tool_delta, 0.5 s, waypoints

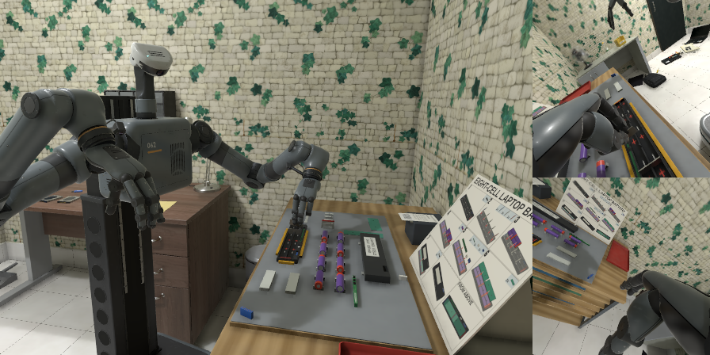R -254 224 661, 0 100 -1, 89 0 -45, 96, tips 17 -13 122, 29 106 123, 6 107 125, -18 107 121. L 106 381 1082, -13 99 -6, 24 9 97, 0, tips 16 -41 123, 24 -53 125, 6 -53 124, -13 -42 57. Base. Camera 461, 0 22 98, 100 -2 0

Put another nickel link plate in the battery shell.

R500500500t500500500i500500500m500500500r500500500 L505477531501501500500t505468483i498519491m500516490r500501500 B500500500
